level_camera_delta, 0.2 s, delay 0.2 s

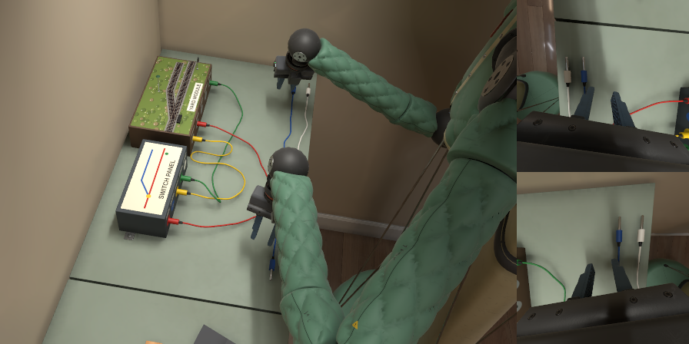R 178 1099 1256, -11 95 30, 99 8 10, 32. L 105 1100 711, -18 95 -26, -94 -8 34, 32. Camera 1174, 7 77 64, 100 -8 0

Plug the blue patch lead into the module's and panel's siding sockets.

R534521536500525500500 L532520482500475500500
